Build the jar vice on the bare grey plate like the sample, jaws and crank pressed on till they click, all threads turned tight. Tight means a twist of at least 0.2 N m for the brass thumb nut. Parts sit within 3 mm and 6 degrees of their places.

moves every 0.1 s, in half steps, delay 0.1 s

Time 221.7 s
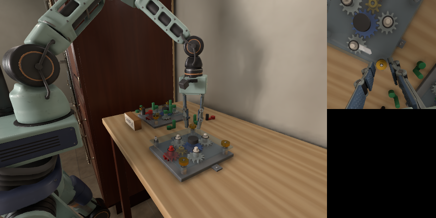C519 R527566404501600500402501520036e459441411

R500500500500394500500
R500500500500394500500
R500500500500394500500
R500500500500396500500
R500500500500394500500e509494472
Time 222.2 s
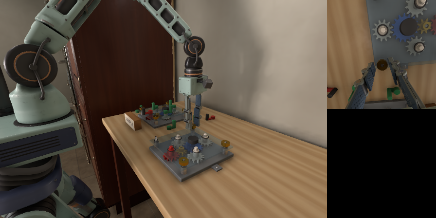C519 R527566404501600500430501429036e461437401

R500500500500396500500
R500500500500396500500
R500500500500394502500
R500500500500396502500
R500500500500396500500
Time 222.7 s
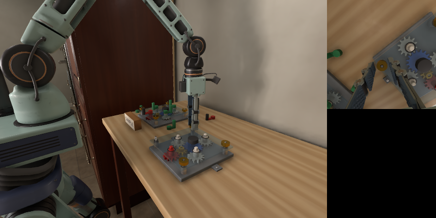C519 R527566404501600501522501403036e464435393

R500500500500394500500
R500500500500400500500
R500500500500414500500
R500500500500432500481
R500500500500462500500
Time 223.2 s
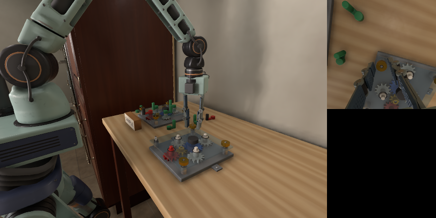C519 R527566404501600500592500460036e467435384

hold
hold
R500500500500500500500
hold
hold
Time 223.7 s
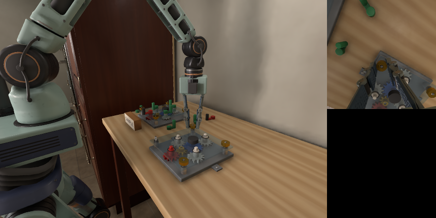C519 R527566404500600500597500476026e467435383

hold
R502500498500528500500
R502500498500558500500
R502500498500580500500
R500500498500596500500
R500500498500604500500
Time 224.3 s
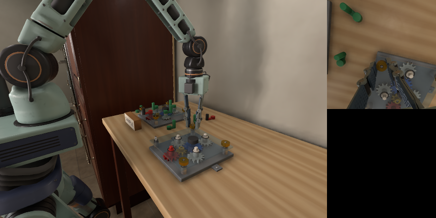C519 R527566404500600501582500442026e466435386

R500500498500606500500
R500500500500606500500
R500498500500604500500
R500498500500606500500
R500498500500606500500
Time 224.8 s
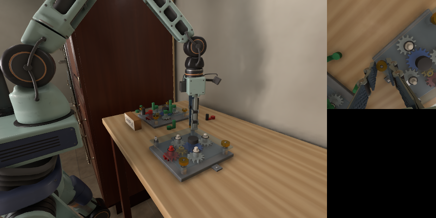C519 R527566404501600501497501400026e464436394

R500498502500604500500
R500498502500604500500e487510542
R500498502500604500500
R500498504498604500500
R500500500500486500500
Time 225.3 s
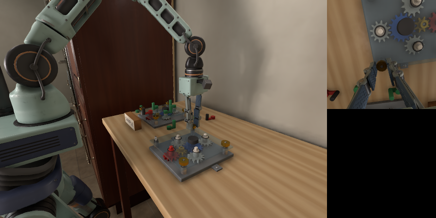C519 R527566404500600501414501448026e461438404

hold
hold
hold
hold
R502500498500508498500
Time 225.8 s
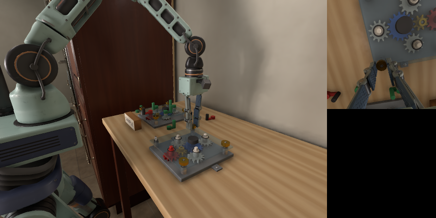C519 R527566404500600501418500443026e461438403

R502500498500518498500
R502500498500520500500
R502500498500516500500
R500500498500510498500
R500500500
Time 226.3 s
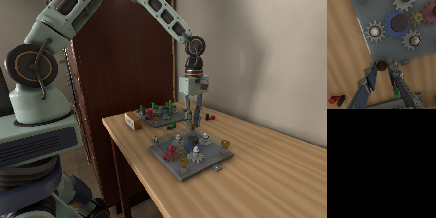C519 R527566404500600501411500454026e461439404

hold
hold
R500500500500512500500
R500500500500522500500
R500500500500524500500
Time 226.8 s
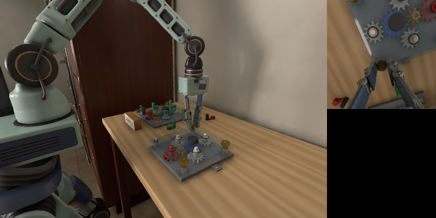C519 R527566404501600501408501460026e460438405

R500500500500520500500
R500500500500514500500
hold
hold
R502500500500502500512
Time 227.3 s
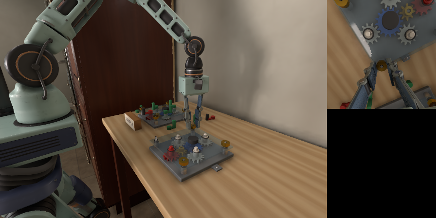C519 R527566404501600501404501471026e460439406

hold
hold
hold
hold
hold
R500486500500498500517
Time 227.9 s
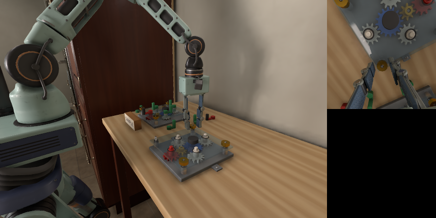C519 R527566404501600501404501472038e460439406

R498468504500492500500
R493450524500476500500
R487444550500458500500
R476458581500438500500
R470476603498420500500
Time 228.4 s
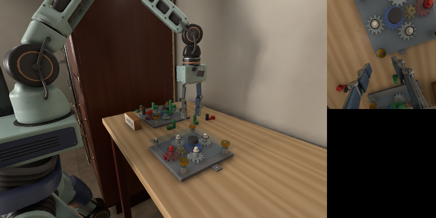C519 R525555411501600501413501450055e455434405

R467490607498412500500
R470498603500410500500
R472500597500410502500
R472500593500410502500
R474502589502410500500
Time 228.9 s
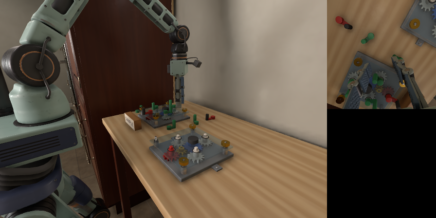C519 R516553439501600500479500402055e450434408

R474500589502408500500
R474500589500408500500
R474502589500408500500
R474500591500410500500e505524528
R472500593500410502500e507528532
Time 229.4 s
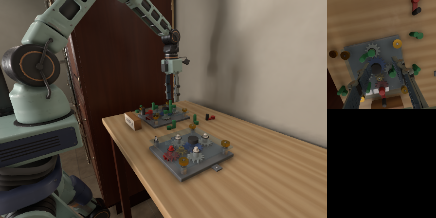C519 R509553464501600500562499421055e451438413

R470502597500408502500
R472504599500410500500
R469510607502412500500
R467518607502418500500
R476534583500436500500
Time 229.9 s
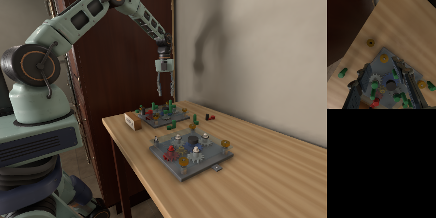C519 R500554491501600500600499494055e454448423

R483544560500454500500
R491542532502472500500
R498528512502486500500
R500514500502494500500
hold
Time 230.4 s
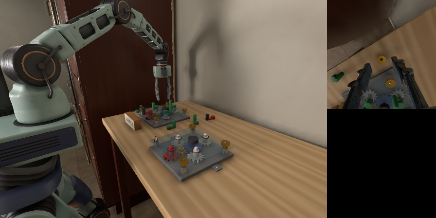C519 R497563503500600500596500527055e457461432

hold
hold
R500516500500500500488
R500532500500500502500
R500544500
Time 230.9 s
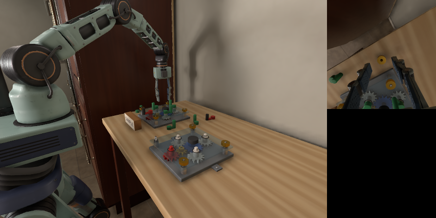C519 R497566502500600500596500527055e457461432

R500544500
R498536500
R500524500
R500512500
hold
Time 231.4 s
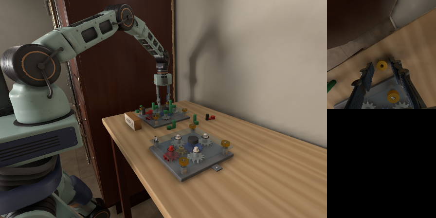C519 R497575502500600500596500527043e459466434

hold
R500500500500500500474
hold
hold
hold
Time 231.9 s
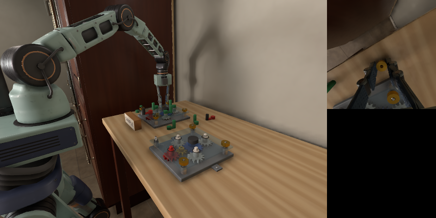C519 R497575503500600500596500527026e459466434

hold
hold
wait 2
R500484500
R500464500500502500500
R500436500500504502500
